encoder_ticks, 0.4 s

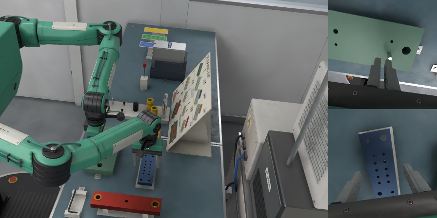R joints 85 20 -96 73 -94 81 -37, 692 -87 61, 1 -1 -100, -100 -1 -1, 77. L joints 91 12 -102 102 88 -79 90, 494 -43 89, 1 2 -100, 0 -100 -2, 8. Torso joints 629. Base. Camera 766 -979 1070, -2 77 -63, 99 9 7
3012,2273,956,2878,982,2971,1631,77,3088,2189,890,3210,3051,1145,3072,8,629,0,0,2048

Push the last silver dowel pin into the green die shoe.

3001,2270,951,2872,976,2959,1630,77,3097,2330,886,3314,3039,1147,3036,15,642,0,0,2048
